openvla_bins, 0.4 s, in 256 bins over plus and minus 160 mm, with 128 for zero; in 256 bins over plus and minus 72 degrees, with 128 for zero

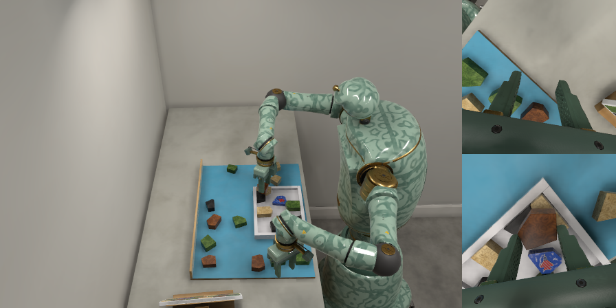R 134 125 1927, 3 78 62, 48 -55 68, 46. L 175 373 1573, 4 78 62, -84 37 -41, 46. Base. Camera 1379, -4 -78 -62

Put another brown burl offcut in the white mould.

149 139 114 129 143 140 97 128 128 128 128 128 128 106 128 128 128
